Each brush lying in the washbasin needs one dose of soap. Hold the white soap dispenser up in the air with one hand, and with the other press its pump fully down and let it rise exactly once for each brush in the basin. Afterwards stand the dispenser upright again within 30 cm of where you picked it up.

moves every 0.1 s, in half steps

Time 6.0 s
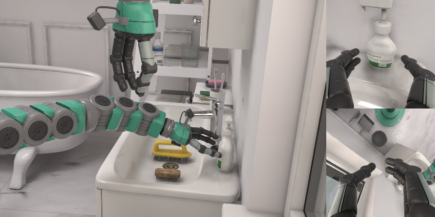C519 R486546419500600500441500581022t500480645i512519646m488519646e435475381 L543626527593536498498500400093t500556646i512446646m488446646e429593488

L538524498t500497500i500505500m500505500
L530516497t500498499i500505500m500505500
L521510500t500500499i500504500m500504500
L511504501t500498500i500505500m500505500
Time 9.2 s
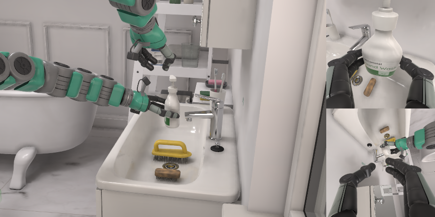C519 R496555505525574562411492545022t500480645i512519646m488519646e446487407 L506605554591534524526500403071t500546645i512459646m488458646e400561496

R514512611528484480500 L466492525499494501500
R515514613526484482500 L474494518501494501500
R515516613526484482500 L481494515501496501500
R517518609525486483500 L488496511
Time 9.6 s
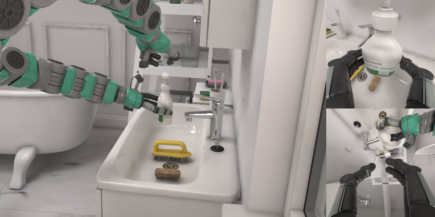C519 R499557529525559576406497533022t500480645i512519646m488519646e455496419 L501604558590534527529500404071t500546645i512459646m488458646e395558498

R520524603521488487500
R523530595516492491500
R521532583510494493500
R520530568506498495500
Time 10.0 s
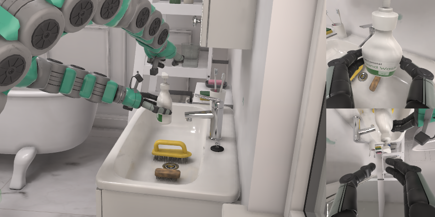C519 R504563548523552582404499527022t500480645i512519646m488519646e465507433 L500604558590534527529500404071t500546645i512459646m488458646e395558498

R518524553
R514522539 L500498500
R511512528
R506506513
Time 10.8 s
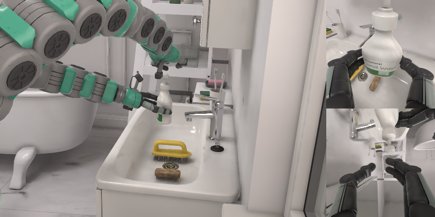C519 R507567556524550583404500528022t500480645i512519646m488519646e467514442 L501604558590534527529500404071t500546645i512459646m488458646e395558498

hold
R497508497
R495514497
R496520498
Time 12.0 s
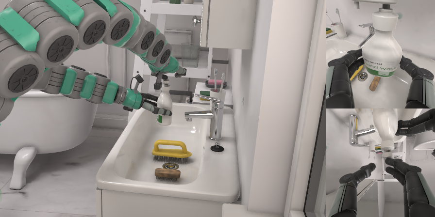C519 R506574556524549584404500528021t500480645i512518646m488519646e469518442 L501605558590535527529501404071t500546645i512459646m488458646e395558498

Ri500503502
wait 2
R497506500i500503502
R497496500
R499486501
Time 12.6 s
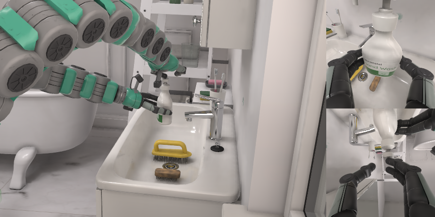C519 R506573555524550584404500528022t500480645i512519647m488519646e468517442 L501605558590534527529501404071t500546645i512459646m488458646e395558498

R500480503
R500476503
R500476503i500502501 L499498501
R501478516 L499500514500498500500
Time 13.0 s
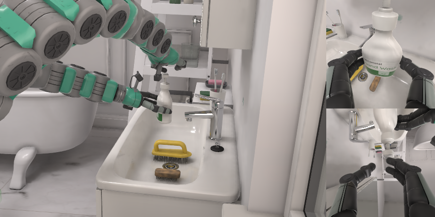C519 R506568556524550583404500528023t500480645i512521648m488519646e467514442 L500604559590534528529500404071t500546645i512459646m488458646e395558498

R501482534i500499499 L500502533
R500492554 L500502551500496500500
R502498565 L498504566500494500500
R500500578 L500502575500494500500
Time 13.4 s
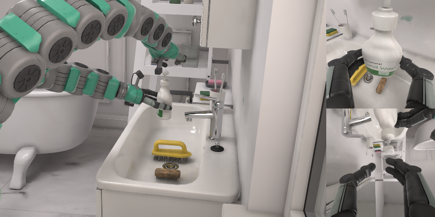C519 R506566568523551583404500527022t500480645i512519647m488519646e465517451 L501604570589535530532500405071t500546645i512459646m488458646e398561502

R501498585 L500500584500494500500
R501502582e480538582 L501500579499494499500
R502502574 L500498572500494497500
R501500561 L500498559501496499500
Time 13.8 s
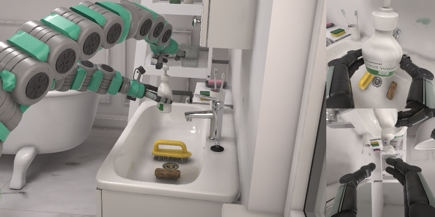C519 R506566585523551583404500527022t500480645i512519647m488519647e461526469 L501604587588535533536500407071t500546645i512459646m488458646e403569511

R500500551 L499500552501496499500
R502502538 L499498541
R500510530 L498500531501498499500
R502508517 L501500516501498499500
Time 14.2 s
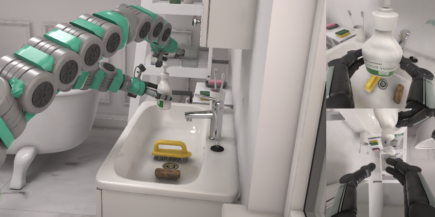C519 R506567592524550583404500527022t500480645i512519647m488519647e459533478 L501604594587535535537500407071t500546645i512459646m488458646e403575518

R500518506
R500524500 L501498499
R500524500
R501524499
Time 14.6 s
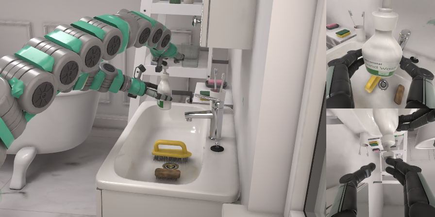C519 R506571593524550583404500527022t500480645i512519647m488519647e460535478 L501605594587534535537500407071t500546645i512459646m488458646e403576518

R501524499
R500526500
R500528500
R500524500
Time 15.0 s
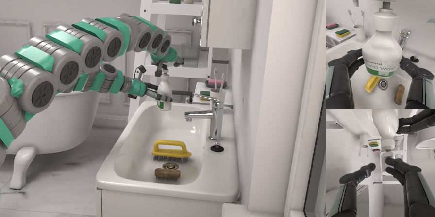C519 R506574592524549584404500528021t500480645i512518646m488519647e460536478 L501605594587535535537501407071t500546645i512459646m488458646e404576518

R500520500i500501501
R499518499
hold
R500516500i500502501
hold
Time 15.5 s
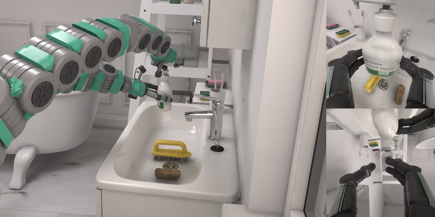C519 R506575592524549584404500528021t500480645i512518646m488519646e460536478 L501605594587534535537501407071t500546645i512459646m488458646e404577518

R500514500i500502502
R500506500
R500496500i500502502
R500486500497500500500
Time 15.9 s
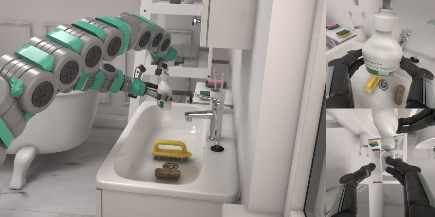C519 R506572592524549584404500528022t500480645i512519647m488519647e460535478 L501604595587534536538501407071t500546645i512459646m488458646e404576518

R499480499i500502501
R498472491
R495462483
R489448464
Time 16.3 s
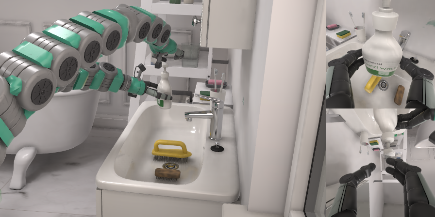C519 R506567591524550583404500528022t500480645i512520648m488519647e460531476 L501604595587534536538500407071t500546645i512459646m488458646e403576518

R483442445i500499499
R480448430 L499502487
R477454418 L501500475500504500500
R475460409 L505500458499506501500
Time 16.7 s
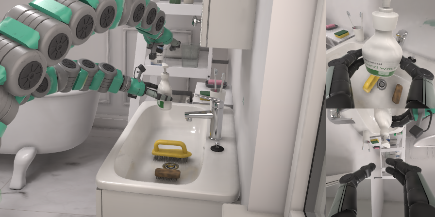C519 R501555574525549584404500528022t500480645i512519647m488519647e458516461 L501604591588534534536500407071t500546645i512459646m488458646e403574517

R477462405 L506502446499508501500
R481462401 L511502428500510500500
R483466400 L514502417500512500500
R485470400 L526502407500514500500
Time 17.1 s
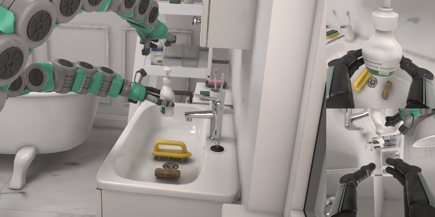C519 R497548553525549584404500528022t500480645i512519647m488519647e457503440 L503604576590533527529500404071t500546645i512459646m488458646e403569509

R490468402 L537506407500514503500
R492472410 L551512411499514501500
R492478419 L564514418500516500500
R492478432 L570518426500516500500
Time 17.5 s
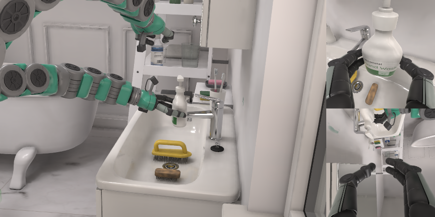C519 R495543535525549584404500528022t500480645i512519647m488519647e455496421 L516607557592534517518500402071t500546645i512459646m488458646e408567501

R495484443 L573518429500514500500
R495488456 L575518427500514500500
R497490467 L575522427500514500500
R500496482 L576522429500514500500
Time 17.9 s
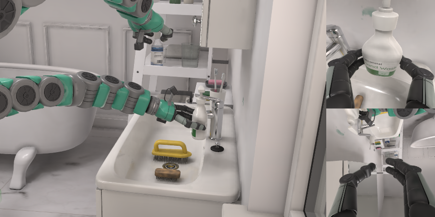C519 R494540527524550583404500528022t500480645i512519647m488519647e454493411 L530611543593535509509500400071t500546645i512459646m488458646e419574496

R502498493 L573518432500514500500
L566528438500512500500
L558538448499510499500
L546540461500508497500
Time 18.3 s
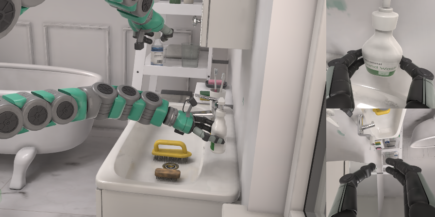C519 R494540526524550583404500528022t500480645i512519647m488519647e454493410 L546618529594535500500500400071t500546645i512459646m488458646e428583493

L534550472499506499500
L522546486
L513544496
L509534498
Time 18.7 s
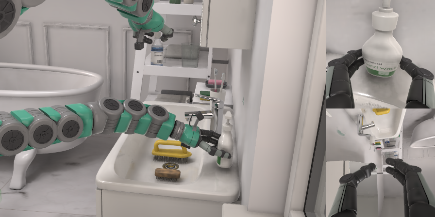C519 R494540526524550583404500528022t500480645i512519647m488519647e454493410 L550627526594535498498500400071t500546645i512459646m488458646e432595493

L504524499
L501516501
hold
L500504503
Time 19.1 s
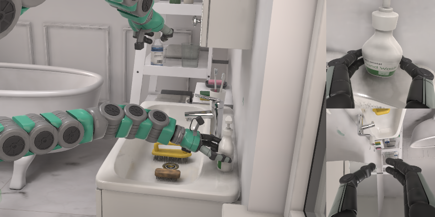C519 R494540526524550583404500528022t500480645i512519647m488519647e454493410 L550630526594534498498500400071t500546645i512459646m488458646e432600493

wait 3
L500500500t500483499i500513499m500513499
Lt500497500i500502500m500502500
Lt500501500i500499500m500499500
Lt500501500i500499500m500499500
L500498500t500501500i500498500m500498500
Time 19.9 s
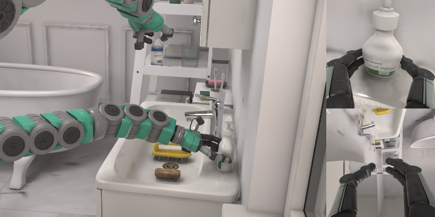C519 R494540526524550583404500528022t500480645i512519647m488519647e454493410 L550630526594534498498500400075t500549645i512457647m488456646e432600493

L497498500t500502500i500498500m500498500
L492496500t500507500i500491500m500492500
L483494502t500512500i500486500m500487500e494492487
L472490499t500512500i500485500m500486500
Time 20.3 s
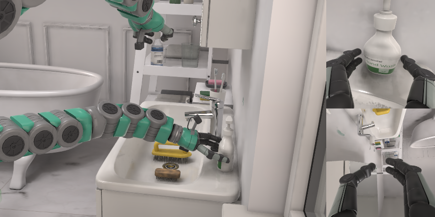C519 R494540526524550583404500528022t500480645i512519647m488519647e454493410 L548629526594534498498500400095t500558646i512446647m488446647e432598491

L460486501t500507500m500490500
L448476501501500501500t500503500
L440468503
L433454501
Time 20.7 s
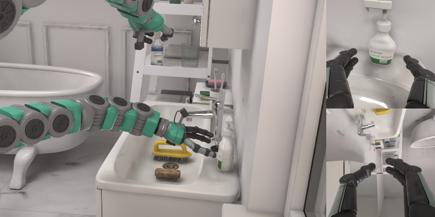C519 R494540526524550583404500528022t500480645i512519647m488519647e455493410 L536624527594534498498500400106t500562646i512439647m488439647e426590487

L431452501
L433446501e446432494
L440446503
L448454501
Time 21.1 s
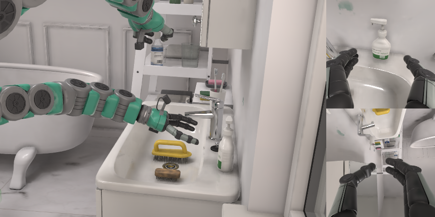C519 R494540526524550583404500528022t500480645i512519647m488519647e455493410 L523613527594534498498500400106t500563646i512439647m488439647e415576484

L455456500
L463462501e458446516
L467464503500502500500e457442527
L474472501e462448529
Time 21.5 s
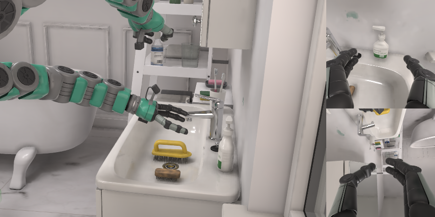C519 R494540526524550583404500528022t500480645i512519647m488519647e454493410 L515606527594534498498500400106t500563646i512439647m488439647e405565487

L480478502e470460524
L489486499
hold
hold
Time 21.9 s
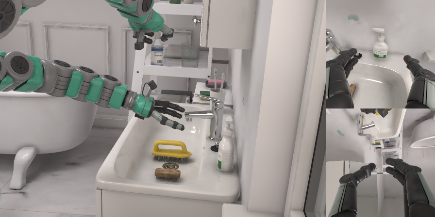C519 R494540526524550583404500528022t500480645i512519647m488519647e454493410 L513603527594534498497500400106t500563646i512439647m488439647e401560490

hold
hold
hold
hold
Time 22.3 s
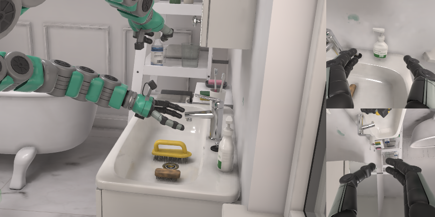C519 R494540526524550583404500528022t500480645i512519647m488519647e454493410 L513603527594534497497500400106t500563646i512439647m488439647e401560490

hold
hold
hold
hold
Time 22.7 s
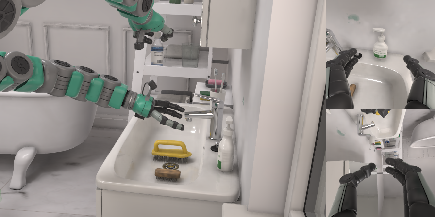C519 R494540526524550583404500528022t500480645i512519647m488519647e454493410 L513603527594534497497500400106t500563646i512439647m488439647e401560490

done
